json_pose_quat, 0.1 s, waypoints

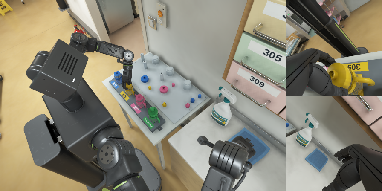R 376 -426 389, 0 0 -100, 100 0 0, 81, tips 13 -10 103, 18 89 104, 3 90 105, -11 90 102, -24 88 86. L 363 299 104, 1 -1 -100, 81 58 0, 51, tips 14 -6 105, 20 -70 106, 5 -70 105, -8 -35 48, -18 -35 43. Base. Camera 101 -452 1009, 26 54 -80, 79 -60 -15
{"right": {"position": [0.376, -0.426, 0.389], "rotation": [0.001, -0.707, -0.707, 0.001], "gripper": 0.081, "thumb": [0.013, -0.010, 0.103], "index": [0.018, 0.089, 0.104], "middle": [0.003, 0.090, 0.105], "ring": [-0.011, 0.090, 0.102], "little": [-0.024, 0.088, 0.086]}, "left": {"position": [0.363, 0.299, 0.104], "rotation": [0.007, 0.458, 0.889, -0.001], "gripper": 0.051, "thumb": [0.014, -0.006, 0.105], "index": [0.020, -0.070, 0.106], "middle": [0.005, -0.070, 0.105], "ring": [-0.008, -0.035, 0.048], "little": [-0.018, -0.035, 0.043]}, "base": [0.000, 0.000, 0.000]}

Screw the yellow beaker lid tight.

{"right": {"rotation": [0.001, -0.707, -0.707, 0.000]}, "left": {"position": [0.364, 0.299, 0.105], "rotation": [0.001, 0.711, 0.703, 0.002], "gripper": 0.036, "thumb": [0.012, -0.030, 0.102], "index": [0.019, -0.058, 0.105], "middle": [0.005, -0.057, 0.102], "ring": [-0.008, -0.036, 0.047], "little": [-0.018, -0.035, 0.044]}, "base": [0.000, 0.000, 0.001]}
